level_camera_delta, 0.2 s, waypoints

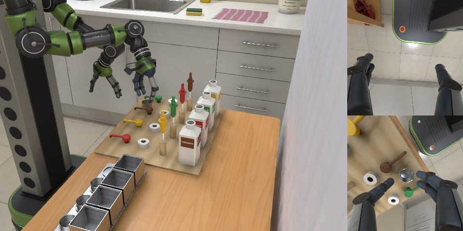R -99 568 1132, 0 100 -1, -66 0 75, 47, tips 0 -32 145, 12 31 147, -12 31 147. L -321 698 1411, 0 100 0, -95 0 32, 126, tips 0 75 145, 12 -74 147, -12 -74 147. Base. Camera 1394, 1 50 86, 100 -1 0

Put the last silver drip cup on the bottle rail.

R501500504501499500501t500500500i500501500m500500500 L500500499 B501500500
